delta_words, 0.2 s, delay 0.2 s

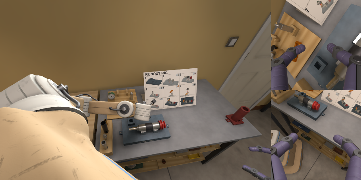R 403 446 128, -54 60 59, 74 0 67, 71, tips 0 -45 146, 0 44 146. L 44 577 437, 6 78 63, 67 44 -60, 43, tips 0 30 146, 0 -29 147. Base. Head 47 43. Camera 1553, 0 68 73, 100 0 0

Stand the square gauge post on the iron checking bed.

R right 0 close 1t500499500i500500500 L left 39 up 1 away 76 tipaway 3 ccw 26 tipright 16 open 1t500501500i500499500 B500500500
